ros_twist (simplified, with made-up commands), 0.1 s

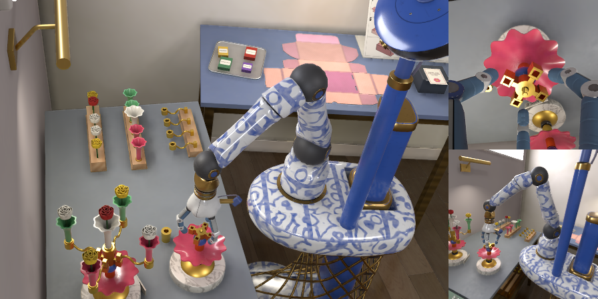R 387 217 189, 0 0 -100, 45 89 0, 76, tips 0 -46 147, 40 23 146, -40 23 147. Base. Camera 499 1289 1489, -10 -73 -68, -99 5 10

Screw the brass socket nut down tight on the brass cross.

twist: {linear: {x: 0.031, y: -0.010, z: 0.094}, angular: {x: -0.05, y: -0.06, z: 0.08}}
gripper: {position: 0.055}
thumb: {thumb_x: 0.000, thumb_y: 0.044, thumb_z: 0.000}
index: {index_x: -0.032, index_y: -0.020, index_z: 0.000}
middle: {middle_x: 0.041, middle_y: -0.022, middle_z: 0.000}
cmd_vel: {linear: {x: 0.000, y: 0.000}, angular: {z: 0.00}}
